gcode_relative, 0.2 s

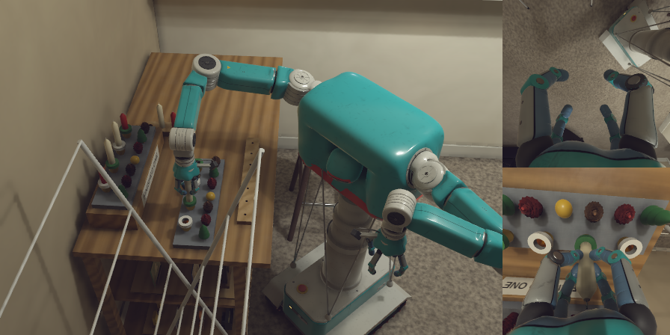R 517 -283 875, 0 0 -100, 99 11 0, 17, tips 0 -15 123, 15 0 122, 0 15 123, -16 0 123. L 306 337 963, -1 1 -100, 0 -100 -1, 70, tips 0 42 123, 41 0 123, 0 -41 123, -42 0 123. Base. Camera 1087 751 2100, -45 -56 -70, -78 63 0

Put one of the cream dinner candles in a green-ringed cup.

T1 G91 G1 X-0.3 Y0.7 Z-3.4 A0.0 B0.0 C0.0 S1.6
T1 M100 (ring) 0.9 0.0 0.5
T2 G91 G1 X0.0 Y0.0 Z0.0 A0.0 B0.0 C0.0 S70.3
